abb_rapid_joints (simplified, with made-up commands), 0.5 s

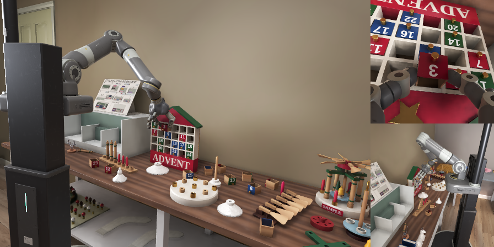R joints 1 56 -64 128 -47 -80 -16, 452 -357 274, 57 -7 -82, 11 99 -1, 37, tips 0 -31 176, 30 97 176, 0 29 178, -30 94 177. Torso joints 935. Base. Camera -847 -867 517, 95 28 -16, 29 -96 5
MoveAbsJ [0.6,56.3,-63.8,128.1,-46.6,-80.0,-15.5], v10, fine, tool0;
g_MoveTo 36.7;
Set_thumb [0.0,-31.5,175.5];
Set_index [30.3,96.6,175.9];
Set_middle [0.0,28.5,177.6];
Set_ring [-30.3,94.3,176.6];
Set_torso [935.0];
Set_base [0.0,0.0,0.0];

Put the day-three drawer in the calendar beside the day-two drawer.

MoveAbsJ [0.3,56.5,-63.4,126.9,-46.8,-79.1,-14.6], v30, fine, tool0;
g_MoveTo 22.1;
Set_thumb [0.0,-1.0,163.2];
Set_index [30.3,96.2,176.1];
Set_middle [0.0,-15.6,156.0];
Set_ring [-30.3,94.3,176.7];
